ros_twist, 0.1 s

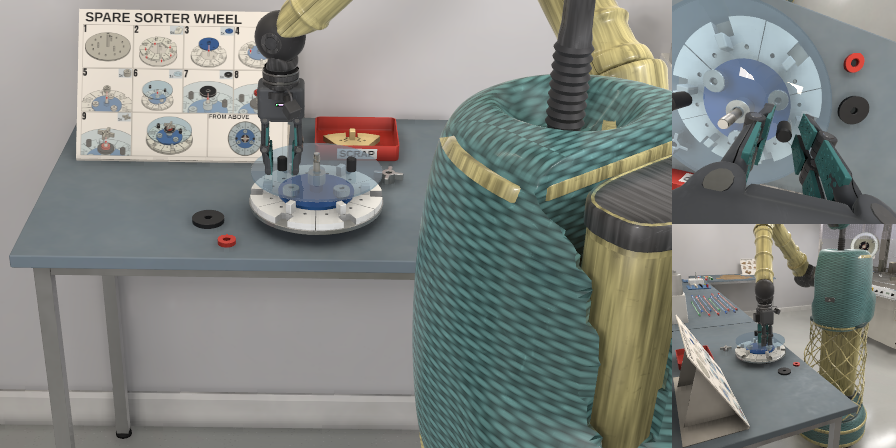R 770 -109 107, -1 -1 -100, 60 80 -1, 34. Base. Camera -723 932 958, 69 -54 -47, -61 -79 2

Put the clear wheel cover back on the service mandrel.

twist: {linear: {x: 0.001, y: -0.001, z: 0.090}, angular: {x: 0.00, y: 0.00, z: 0.00}}
gripper: {position: 0.034}
cmd_vel: {linear: {x: 0.000, y: 0.000}, angular: {z: 0.00}}
